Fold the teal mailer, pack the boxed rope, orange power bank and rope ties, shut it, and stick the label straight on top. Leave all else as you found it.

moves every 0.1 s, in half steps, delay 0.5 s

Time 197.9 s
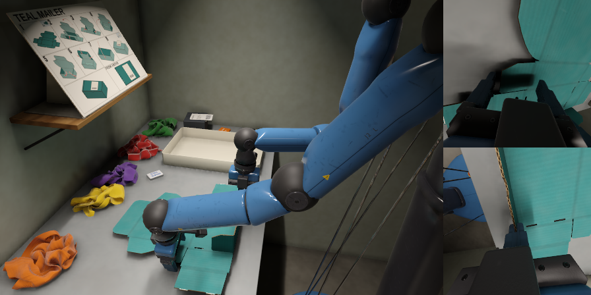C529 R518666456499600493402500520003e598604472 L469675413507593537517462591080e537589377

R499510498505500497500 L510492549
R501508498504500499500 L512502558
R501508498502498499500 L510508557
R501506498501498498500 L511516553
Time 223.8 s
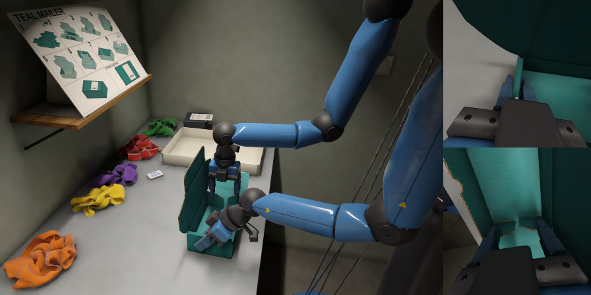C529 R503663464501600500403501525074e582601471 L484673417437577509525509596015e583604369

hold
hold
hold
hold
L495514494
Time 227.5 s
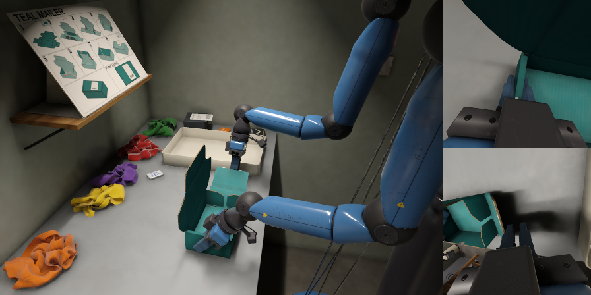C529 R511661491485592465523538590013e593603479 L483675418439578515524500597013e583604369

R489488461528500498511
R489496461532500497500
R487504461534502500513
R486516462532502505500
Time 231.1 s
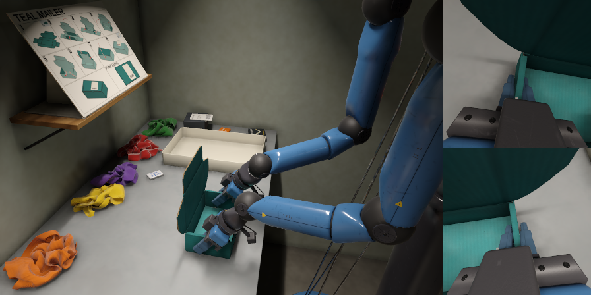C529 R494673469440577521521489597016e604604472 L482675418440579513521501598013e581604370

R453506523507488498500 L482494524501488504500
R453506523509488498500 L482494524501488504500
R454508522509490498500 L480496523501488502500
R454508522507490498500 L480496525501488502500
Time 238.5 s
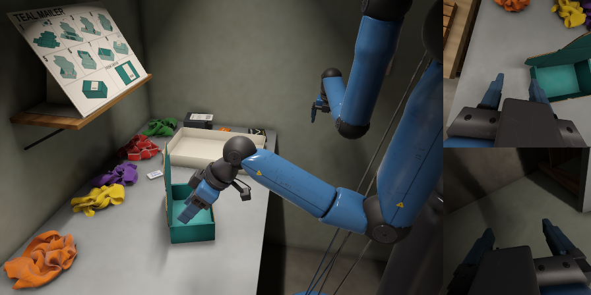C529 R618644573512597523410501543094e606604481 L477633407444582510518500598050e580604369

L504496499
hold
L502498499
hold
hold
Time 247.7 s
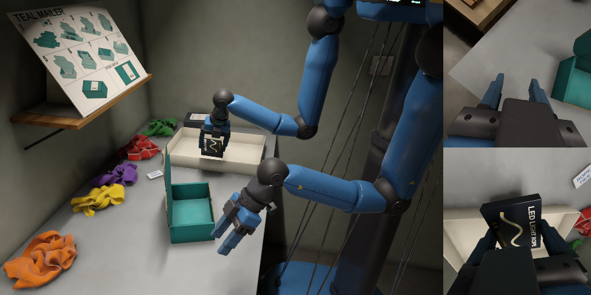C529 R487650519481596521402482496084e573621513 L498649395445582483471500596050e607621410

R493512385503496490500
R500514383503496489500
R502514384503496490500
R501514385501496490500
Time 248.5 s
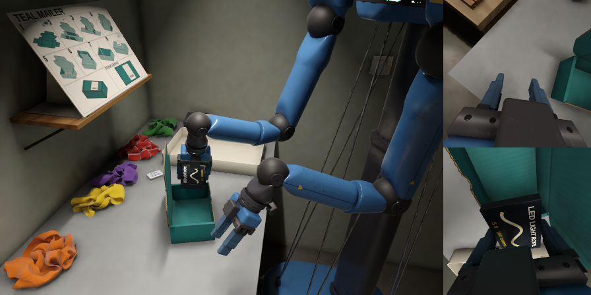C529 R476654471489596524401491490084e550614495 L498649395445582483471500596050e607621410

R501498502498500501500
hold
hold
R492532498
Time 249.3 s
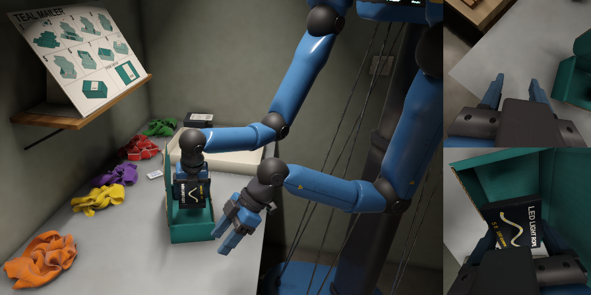C529 R476656456494597525401496488084e544609487 L498649395445582483471500596050e607621410

R500540500
R500522500
hold
hold
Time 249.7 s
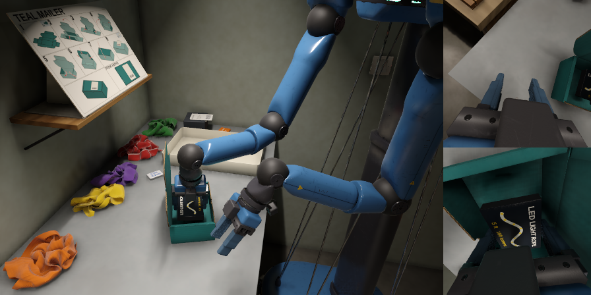C529 R474672455493597525401496488084e543609487 L498649395445582483471500596050e607621410

R500500500500500500508
hold
hold
hold
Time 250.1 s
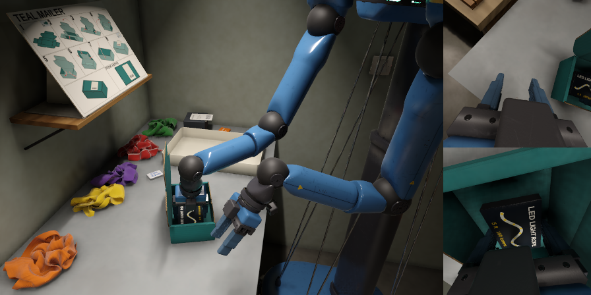C529 R474677455493597525401496488084e543608486 L498649395445582483471500596050e607621410

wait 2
R502492501
R506452502
R509410505500502500500
R515404521494510505500
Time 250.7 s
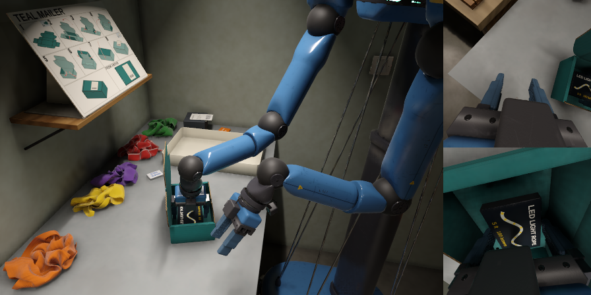C529 R474677455493597525401496488092e543608486 L498649395445582483471500596050e607621410

R520420544488522507497
R520450573480536511500
R515476596474548517500
R515490609471556519500
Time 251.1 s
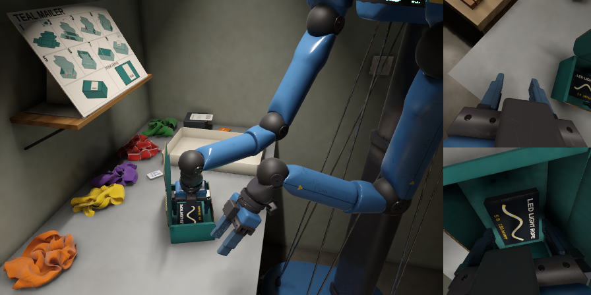C529 R475667456493597525401495489092e545609487 L498649395445582483471500596050e607621410

R515492609471560519500
R516490607475564515497
R518490606480570511496
R521494604486574506500
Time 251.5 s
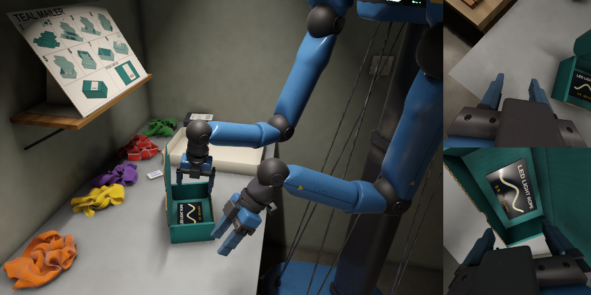C529 R479655470488599513402487515092e554616499 L498649395445582483471500596050e607621410

R523494603489576503500
R524494601489576501500
R524496601490576499500
R524496601490576499500
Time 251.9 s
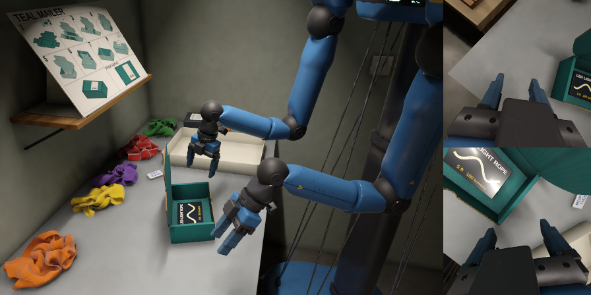C529 R482653494480598501424484563085e568620511 L498649395445582483471500596050e607621410

R524494599490576499497
R524494601492576500497
R523496603492576500500
R525496606490576499500
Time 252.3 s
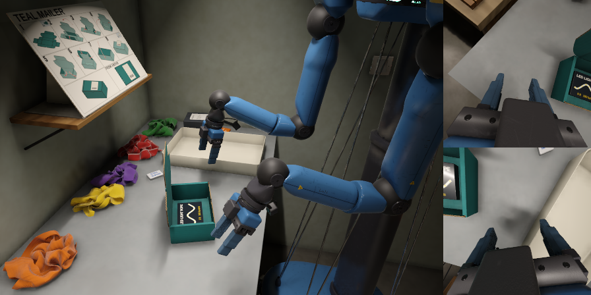C529 R487652517480598503472491596085e575621514 L498649395445582483471500596050e607621410

R523498609490576499500
R523500611492574498500
R522502613493570496500
R522502613493566496500
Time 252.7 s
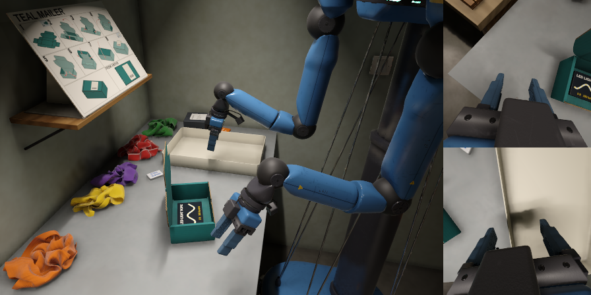C529 R493651539482598506530500595082e575621515 L498649395445582483471500596050e607621410

R520502613493564496500
R520504613493562496500
R520504613493562496500
R521504611493562494500
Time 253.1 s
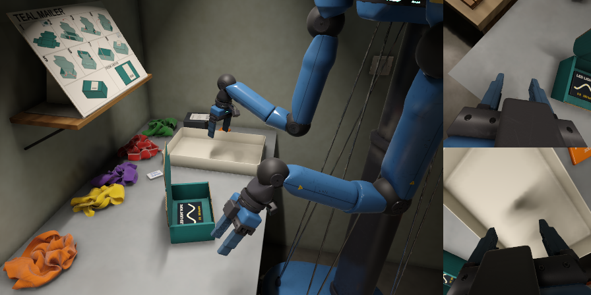C529 R498651564487599507576506564082e570620521 L498649395445582483471500596050e607621410

R519504610493562494500
R517506610495560496500
R516512607495558496500
R508530590495544496500
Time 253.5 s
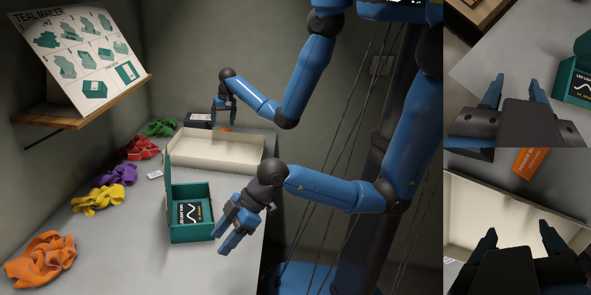C529 R503652589493600505598506520082e562617532 L498649395445582483471500596050e607621410

R498548568497528497500
R492554546499516498500
R491548531501508498500
R493528515
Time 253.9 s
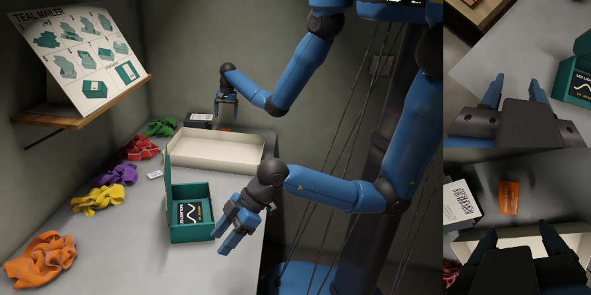C529 R507654613498600501596502474082e555610549 L498649395445582483471500596050e607621410

hold
hold
hold
R497524495
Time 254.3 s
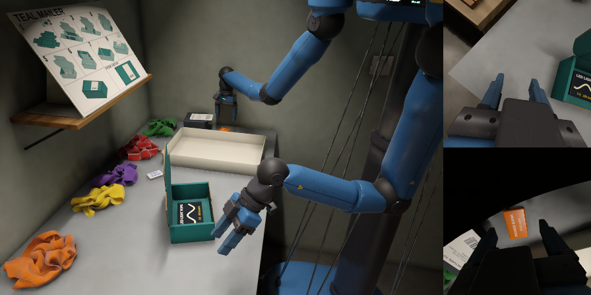C529 R506665624500600499591499459082e551603559 L498649395445582483471500596050e607621410

R496546493
R497548491
R496542493
R498534493
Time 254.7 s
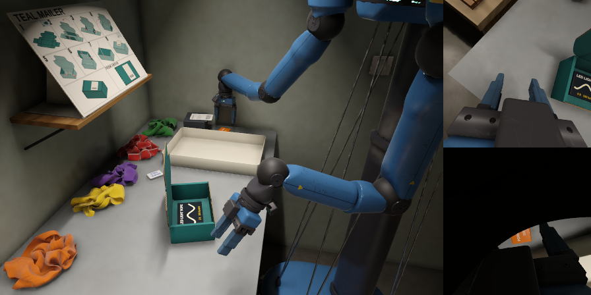C529 R506666625500600500591500459082e550603559 L498649395445582483471500596050e607621410

R498526493
R499514496
hold
hold
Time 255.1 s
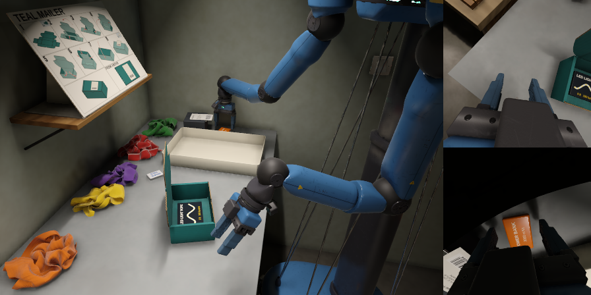C529 R505676623500600499591499459082e550603559 L498649395445582483471500596050e607621410

R500500500500500500493
hold
hold
R500498500500500500493
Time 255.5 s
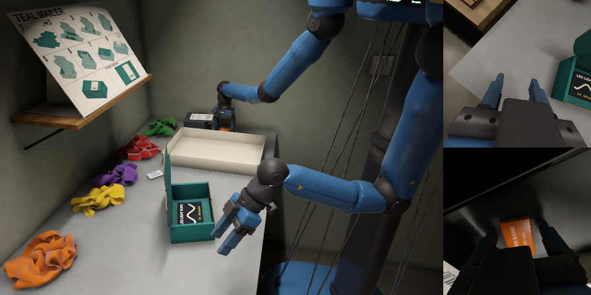C529 R505680622500600500591500459082e549602559 L498649395445582483471500596050e607621410

hold
R500500500500500500493
hold
R500500500500500500493
hold
R500498500500500500493
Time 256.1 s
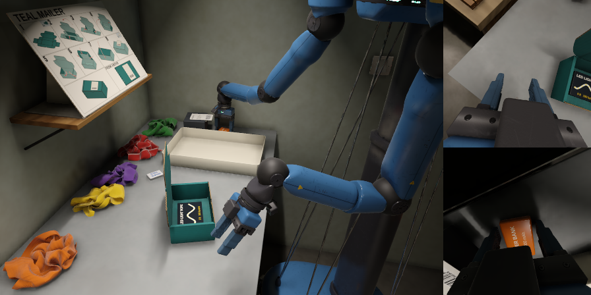C529 R505680622500600500591500459068e549602559 L498649395445582483471500596050e607621410

hold
R500498500500500500493
hold
hold
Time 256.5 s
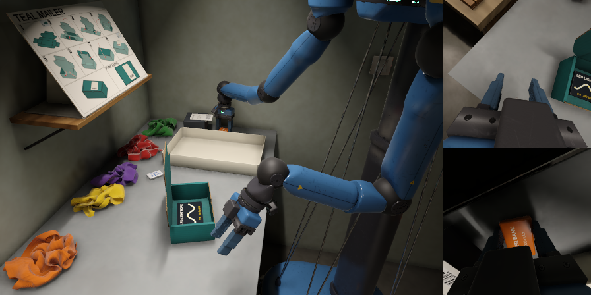C529 R505680622500600500591500459056e549602559 L498649395445582483471500596050e607621410

hold
R504452499
R507406492500498500500
R506396466501494502500
R503408440501490502500
R494436415501488502500
R485464397501488502500
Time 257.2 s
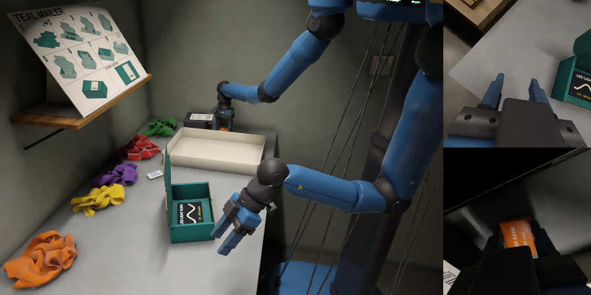C529 R505679622501600499591499459055e550603558 L498649395445582483471500596050e607621410

R479484391501488504500
R475494390499488504500
R475496388499488504500
R475496388501488504500
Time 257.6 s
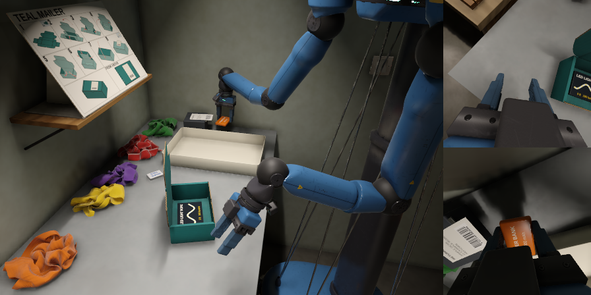C529 R506658613498600502593502464055e555610547 L498649395445582483471500596050e607621410

R477496389501488504500
R475496388501488504500
R475496388501488504500
R475496390501488504500
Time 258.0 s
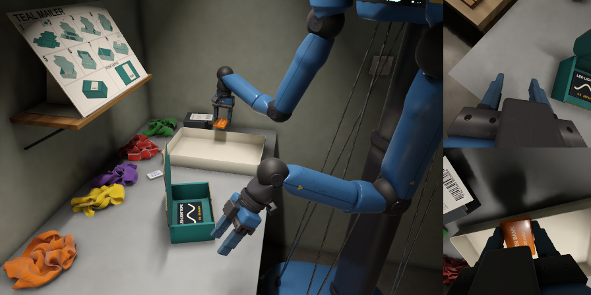C529 R501654590495600502596505473055e560616533 L498649395445582483471500596050e607621410

R475498390499488504500
R475498390499488502500
R473500389499488502500
R473500389498488501500
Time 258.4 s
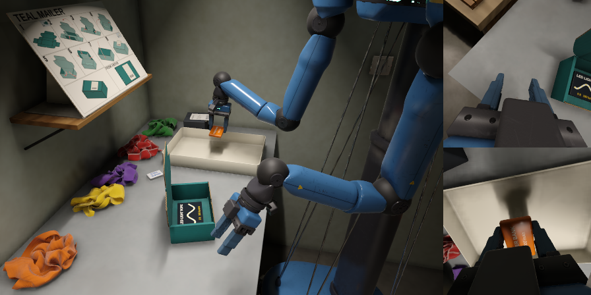C529 R495653565492600503598509482055e566619522 L498649395445582483471500596050e607621410

R473500388496488499500
R473502388496488499500
R471502389498488499500
R473502389498490499500
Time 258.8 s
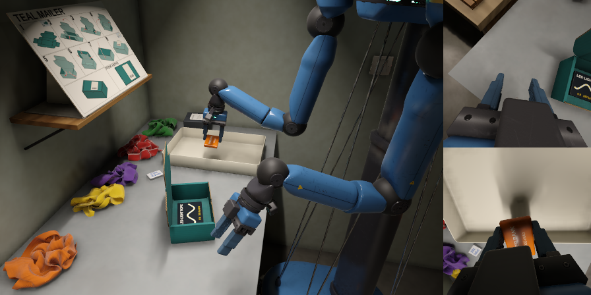C529 R490653541490599503599511491055e568620517 L498649395445582483471500596050e607621410

R473504389497490497500
R473504389497490497500
R477504389499492498500
R484504387499492498500
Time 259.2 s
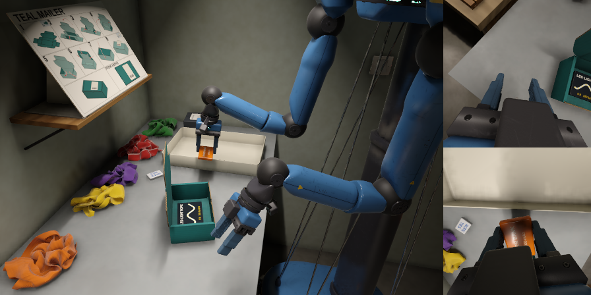C529 R484653516490599501599510500055e565620513 L498649395445582483471500596050e607621410

R488506388499494498500
R491506391499496498500
R492506403499496498500
R493504420
